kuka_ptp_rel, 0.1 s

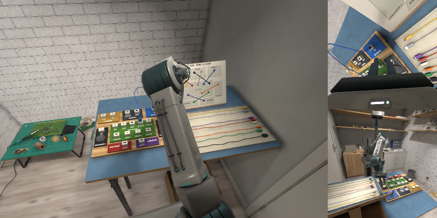R joints -9 50 -39 81 55 63 -4, 685 -89 951, 19 27 -94, -64 -69 -33, 22. Torso joints 531. Base. Head -16 43. Camera 3 127 1549, 70 -20 -68, -28 -96 0

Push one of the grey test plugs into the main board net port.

PTP_REL {A1 1.83, A2 0.98, A3 0.35, A4 -1.58, A5 0.27, A6 3.12, A7 2.55}
